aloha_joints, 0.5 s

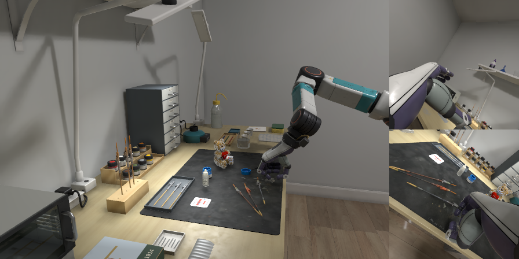R joints -38 127 45 111 71 -71 104, 601 -302 15, -3 10 -99, 71 -70 -9, 3, tips 17 32 104, 18 64 105, 6 36 87, -9 31 78, -18 32 70. L joints 65 17 -9 136 29 -76 85, 563 71 352, 50 -86 -11, -81 -41 -41, 93, tips 15 10 122, 21 -103 119, 4 -105 123, -13 -106 119, -28 -101 98. Torso joints 155. Camera 1250 389 440, -44 -86 -25, -89 46 -3
[1.140, 0.303, -0.156, 2.369, 0.509, -1.318, 1.476, 1.00, 0.015, 0.010, 0.122, 0.021, -0.103, 0.119, 0.004, -0.105, 0.123, -0.013, -0.106, 0.119, -0.028, -0.101, 0.098, -0.670, 2.213, 0.791, 1.939, 1.237, -1.242, 1.817, 0.03, 0.017, 0.032, 0.104, 0.018, 0.064, 0.105, 0.006, 0.036, 0.087, -0.009, 0.031, 0.078, -0.018, 0.032, 0.070, 0.155]

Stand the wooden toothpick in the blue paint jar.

[1.141, 0.302, -0.157, 2.366, 0.509, -1.316, 1.475, 1.00, 0.015, 0.010, 0.122, 0.021, -0.103, 0.119, 0.004, -0.105, 0.123, -0.013, -0.106, 0.119, -0.028, -0.101, 0.098, -0.672, 2.199, 0.792, 1.953, 1.249, -1.348, 1.980, 0.03, 0.018, 0.031, 0.104, 0.017, 0.064, 0.105, 0.006, 0.036, 0.086, -0.009, 0.031, 0.078, -0.017, 0.033, 0.071, 0.154]
